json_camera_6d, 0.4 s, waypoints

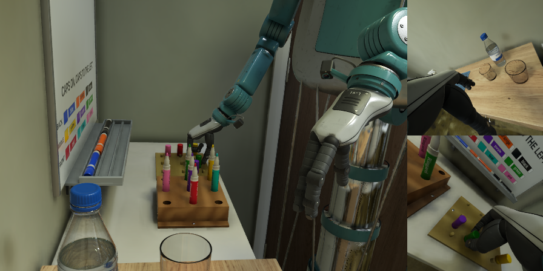R -14 75 1189, -6 95 31, -100 -6 -2, 6, tips 15 33 125, 15 64 126, 7 43 74. L 161 73 502, -6 95 30, 66 -19 72, 96, tips 15 12 123, 21 -106 124, 4 -106 125. Base. Camera 466, 6 -95 -30
{"right": {"position": [-0.014, 0.075, 1.189], "rotation": [-0.003, 0.306, -0.952, -0.998, -0.062, -0.017], "gripper": 0.006, "thumb": [0.015, 0.033, 0.125], "index": [0.015, 0.064, 0.126], "middle": [0.007, 0.043, 0.074]}, "left": {"position": [0.161, 0.073, 0.502], "rotation": [-0.745, -0.244, 0.621, 0.664, -0.186, 0.724], "gripper": 0.096, "thumb": [0.015, 0.012, 0.123], "index": [0.021, -0.106, 0.124], "middle": [0.004, -0.106, 0.125]}, "base": [0.000, 0.000, 0.000]}

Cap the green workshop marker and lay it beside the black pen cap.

{"right": {"position": [-0.012, 0.034, 1.172], "rotation": [-0.004, 0.307, -0.952, -0.998, -0.062, -0.016], "gripper": 0.000, "thumb": [0.016, 0.046, 0.120], "index": [0.017, 0.051, 0.122], "middle": [0.007, 0.043, 0.070]}, "left": {"position": [0.161, 0.073, 0.502], "rotation": [-0.745, -0.244, 0.621, 0.664, -0.186, 0.724], "gripper": 0.096, "thumb": [0.015, 0.012, 0.123], "index": [0.021, -0.106, 0.124], "middle": [0.004, -0.106, 0.125]}, "base": [0.000, 0.000, 0.000]}
